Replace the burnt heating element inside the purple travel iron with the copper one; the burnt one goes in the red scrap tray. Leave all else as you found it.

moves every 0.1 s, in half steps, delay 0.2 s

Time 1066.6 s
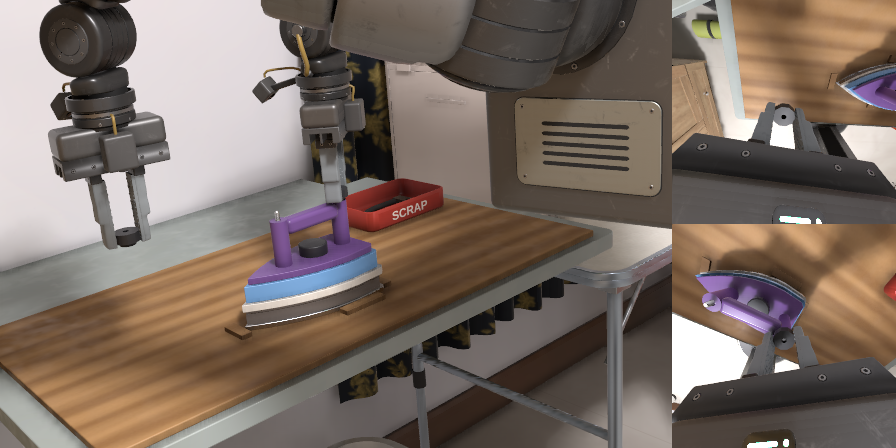C519 R491581518500600500517500599028e533489557 L435573469500600500587500549026e436484411

R502500500500422500500
R500500500500392500500e500478490
R500500500500374500500
R500500500500370500500
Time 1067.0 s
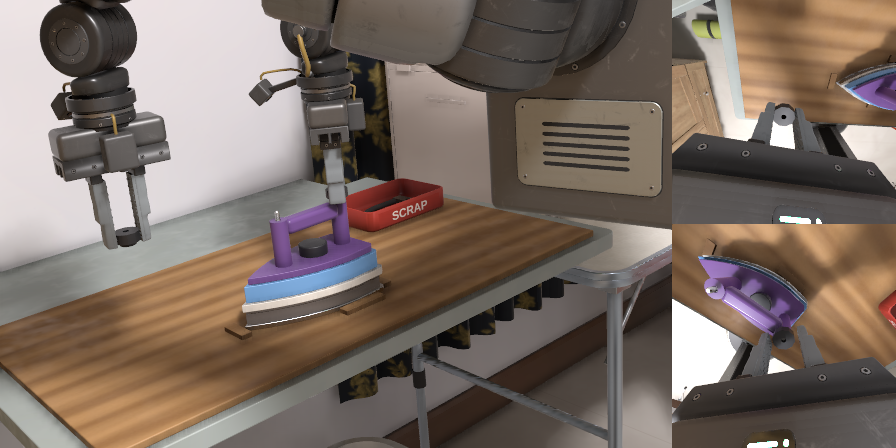C519 R491581518500600500482500598037e533486555 L435573469500600500587500549026e436484411

R500498500500368500500e501472486
R500498500500368500500
R500498500500370500500
R500500498500370500500e501474482
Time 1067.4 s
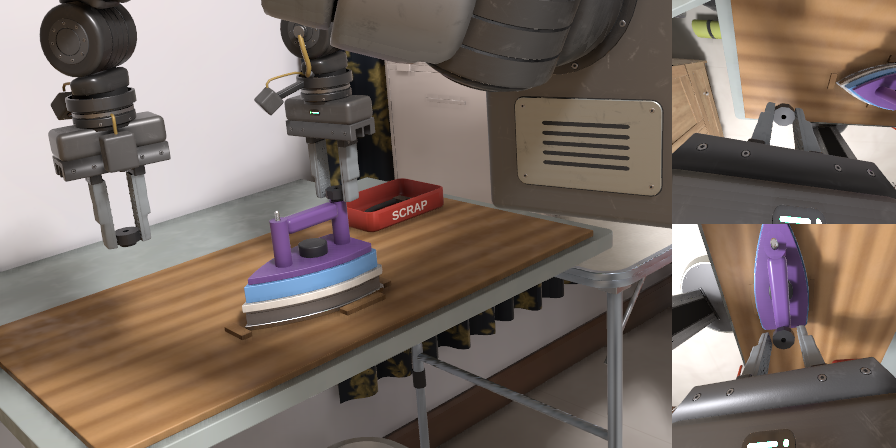C519 R491581518500600500412500548037e533481552 L435573469500600500587500549026e436484411

R500500500500370500500
R500500500500368500500
R500500500500368500500e500474480
R500500500500368500500
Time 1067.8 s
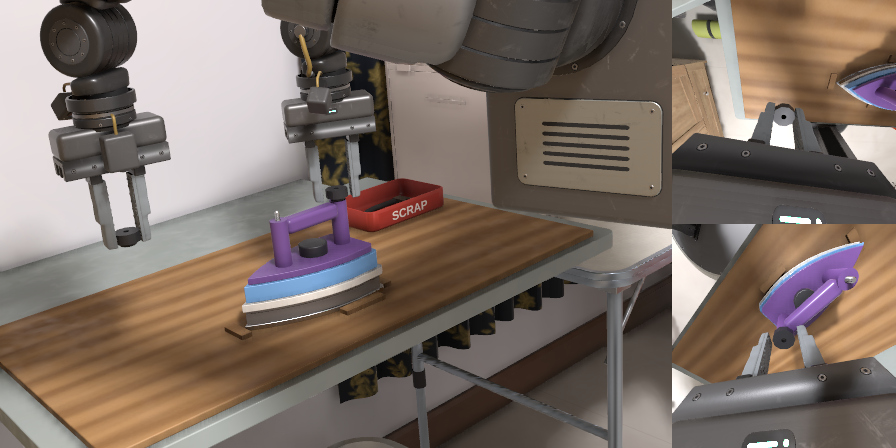C519 R491581518500600500407500463037e533476549 L435573469500600500587500549026e436484411

R500498500500368500500
R500498500500368500500
R502500502500370500500e501490494
R502500500500370500500e502498502
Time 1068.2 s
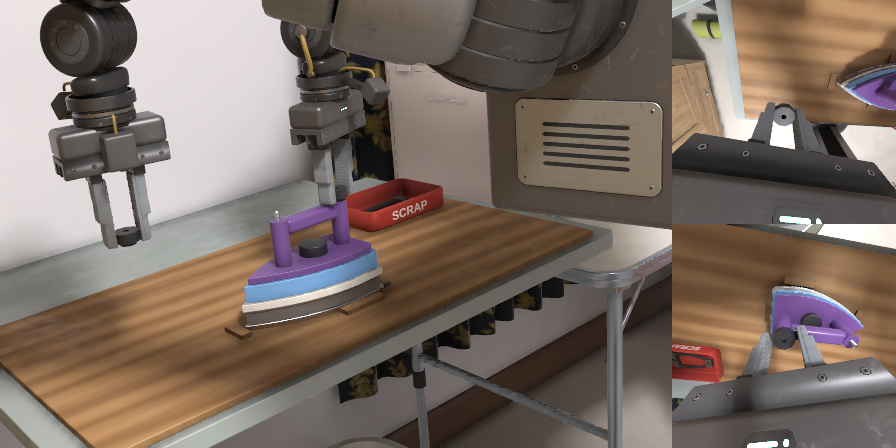C519 R491581518500600500471501404037e533472545 L435573469500600500587500549026e436484411

R500500500498368500500e501502504
R500500500498368500500e501502504
R500500500500370500500e500500500
R500500500500368500500e500502502
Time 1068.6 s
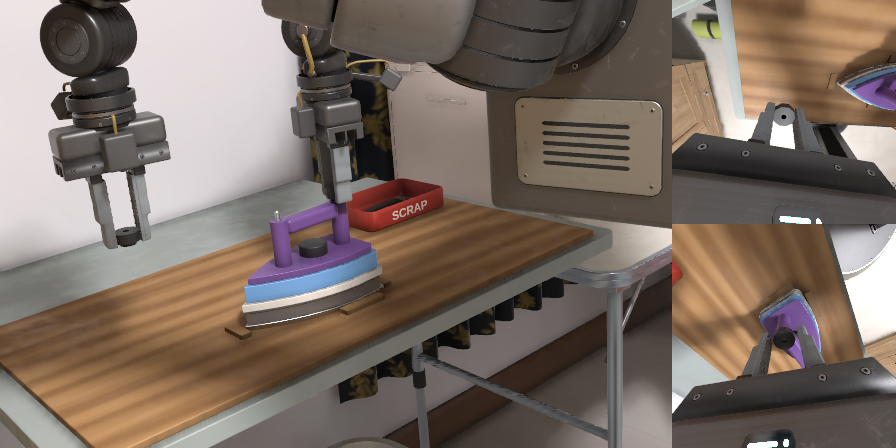C519 R491581518500600500556500417037e533472545 L435573469500600500587500549026e436484411

R500500500500370500500e500500500
R500500500500370500500e500502502
R500500500500370500500e500498500
R500500500500376500500
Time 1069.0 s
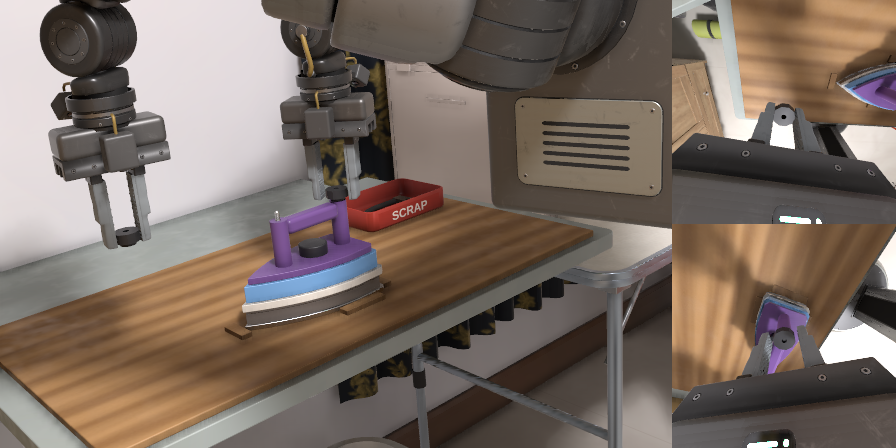C519 R491581518500600500600500491037e533472545 L435573469500600500587500549026e436484411

R502500500500418500500
hold
hold
hold
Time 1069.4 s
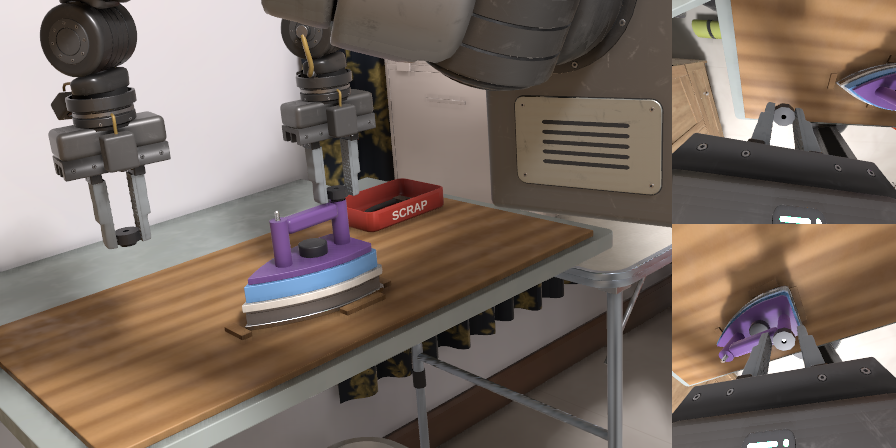C519 R491581518500600500582500557037e533471544 L435573469500600500587500549026e436484411

R500498500500518500463
R500498500500540500500
R500500500500576500500
R500500500500604500500
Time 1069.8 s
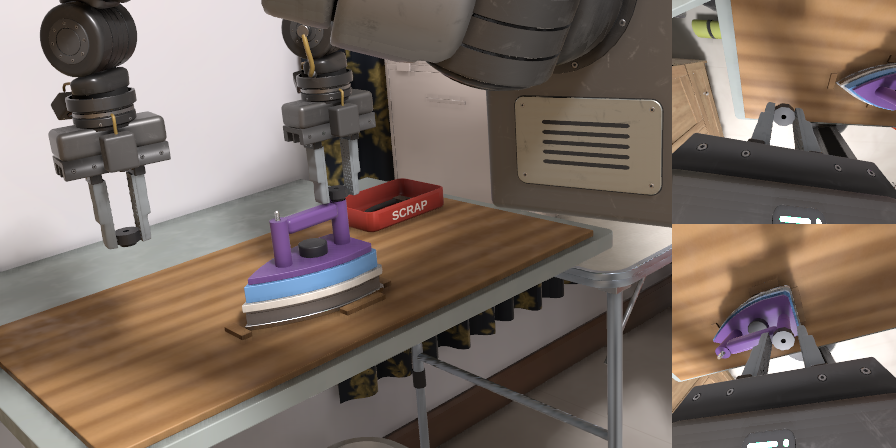C519 R491581518500600500586500552028e533471545 L435573469500600500587500549026e436484411

R500500500500620500500
R500500500500624500500
R500500500500626500500e501522516
R500500500500626500500
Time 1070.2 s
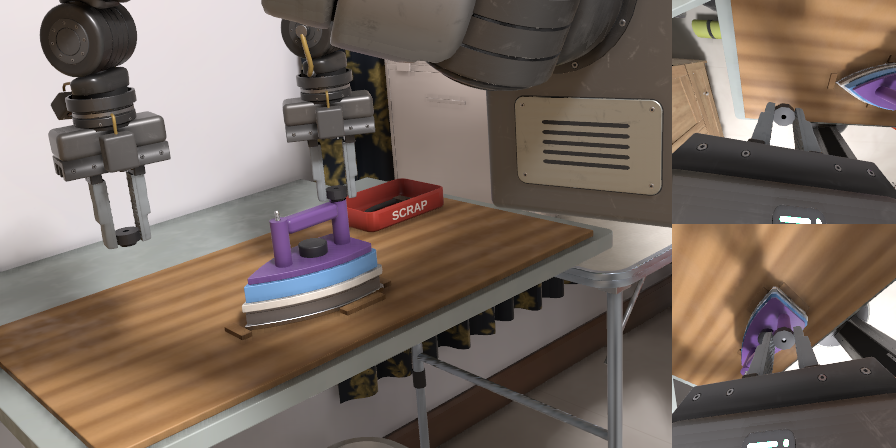C519 R491581518500600500599500486027e533476549 L435573469500600500587500549026e436484411

R500500500500624500500
R500500500500624500500
R500500500500626500500e499522514
R500500500500626500500
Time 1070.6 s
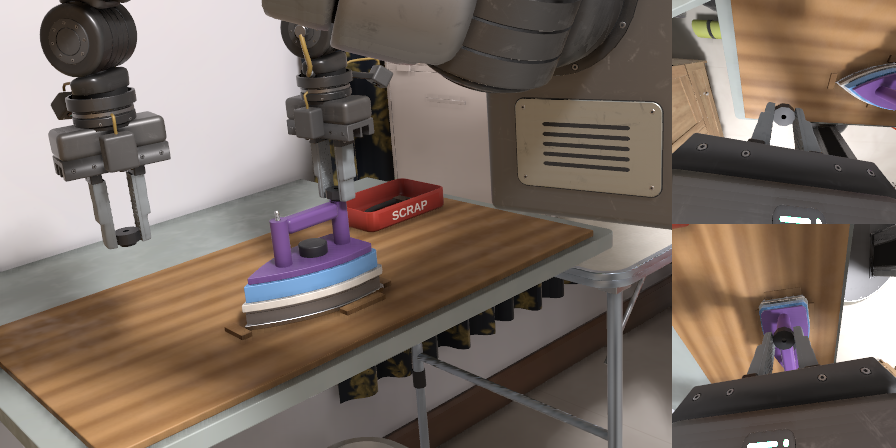C519 R491581518500600500554500416027e533480552 L435573469500600500587500549026e436484411

R500500500500626500500
R500500500500624500500
R500500500500626500500e500524512
R500500500500624500500
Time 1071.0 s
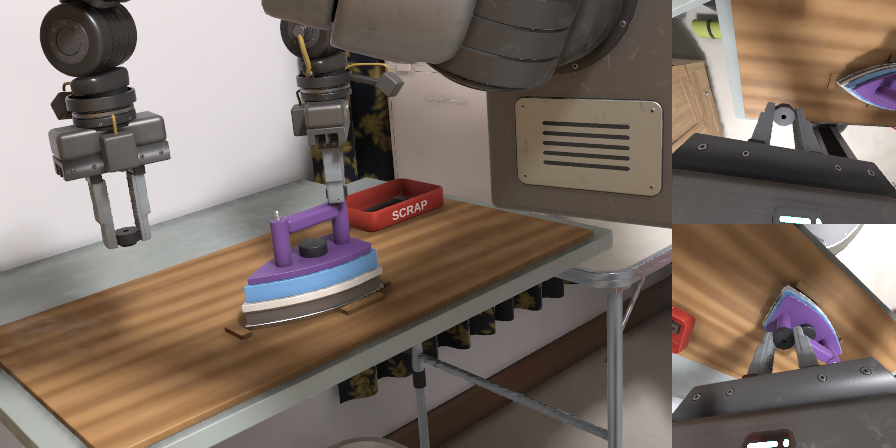C519 R491581518500600500473500404027e533485555 L435573469500600500587500549026e436484411

R500500500500626500500
R500500500500626500500e500506502
R500500500500624500500e500494498
R500500500500624500500
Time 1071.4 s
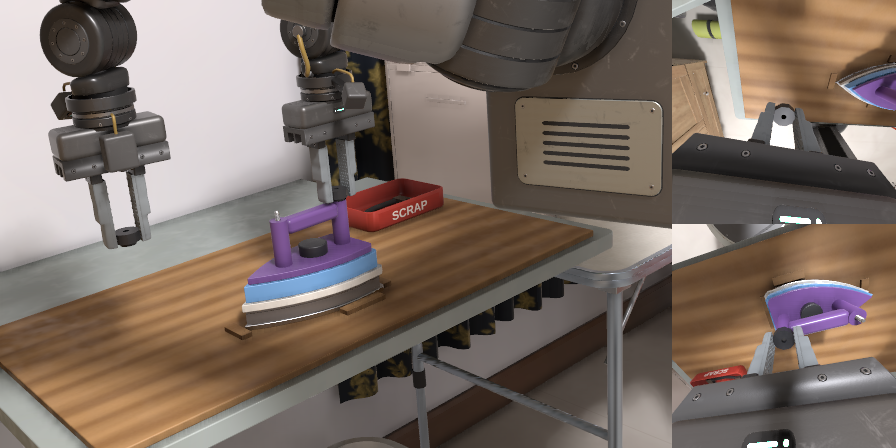C519 R491581518500600500410500457027e533489557 L435573469500600500587500549026e436484411

R500500500500626500500e500500500
R500500500500626500500e500500500
R500500500500624500500e500500500
R500500500500626500500e500496498
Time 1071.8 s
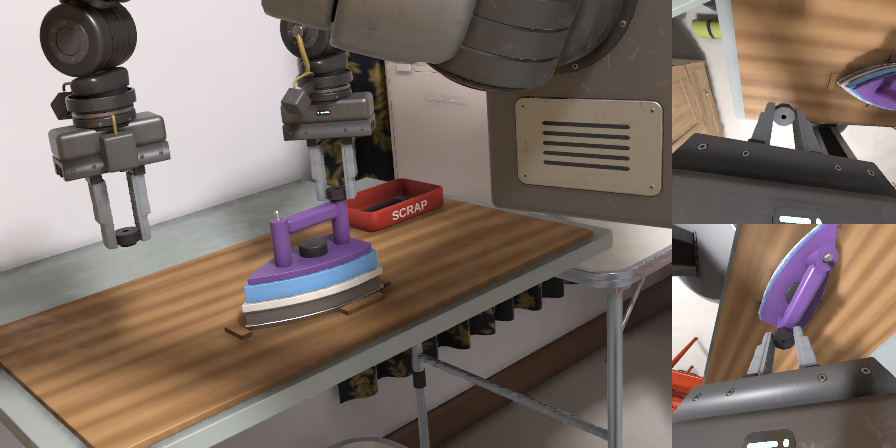C519 R491581518500600500408500539027e533489556 L435573469500600500587500549026e436484411

R500500500500626500500
R500500500500618500500e499510504
R500500500500580500500
hold
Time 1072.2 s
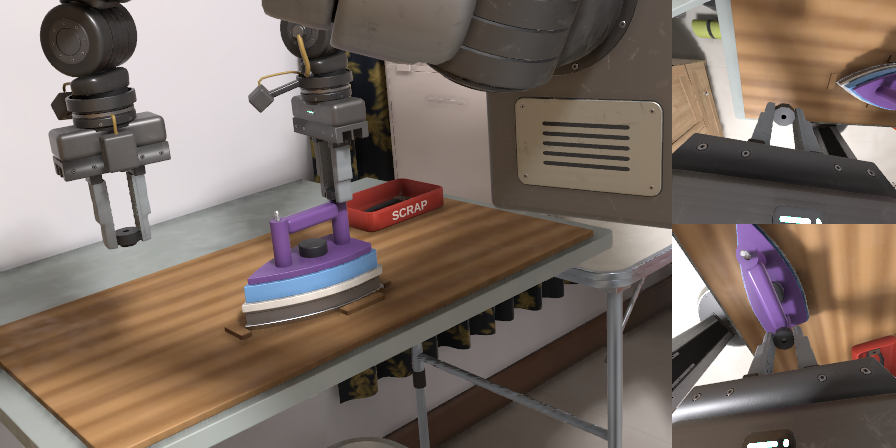C519 R491581518500600500467500595026e533490557 L435573469500600500587500549026e436484411

hold
hold
R502500500500520500500
R502500500500538500500
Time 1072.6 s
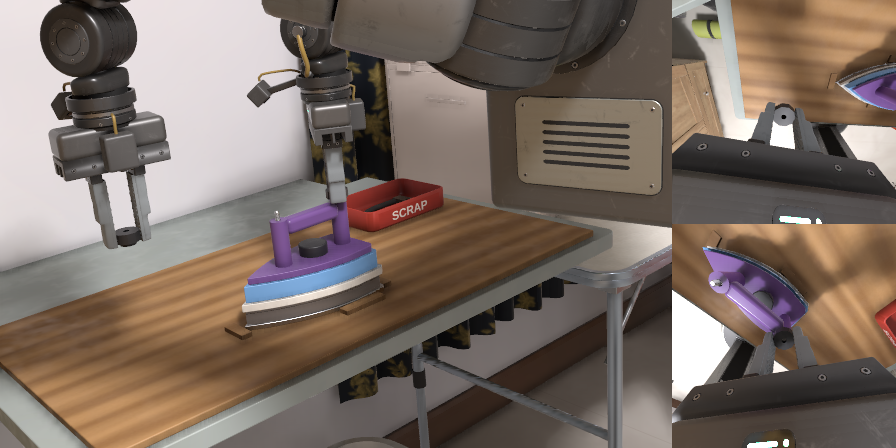C519 R491581518500600500490500600026e533490557 L435573469500600500587500549026e436484411

R500500500500552500500e500500500
R502500502500554500500e501484494
R501500504500540500500
hold
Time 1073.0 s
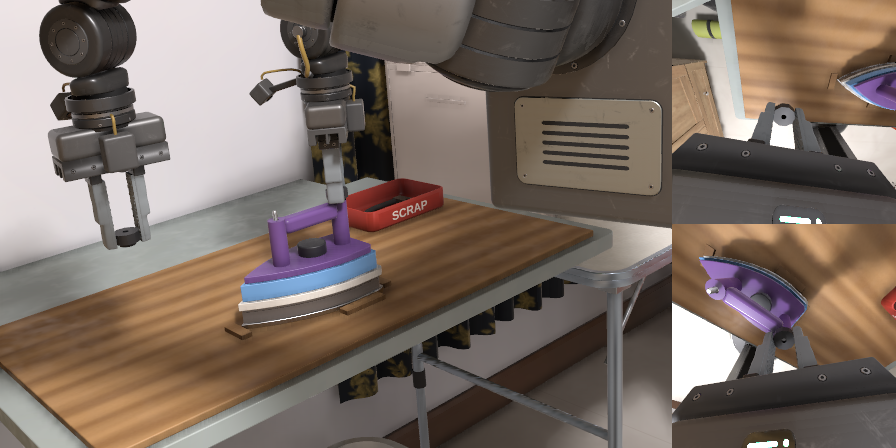C519 R491581518500600500514500599026e533490557 L435573468500600500587500549026e436484411

hold
R501500504
hold
R501500504500504500534
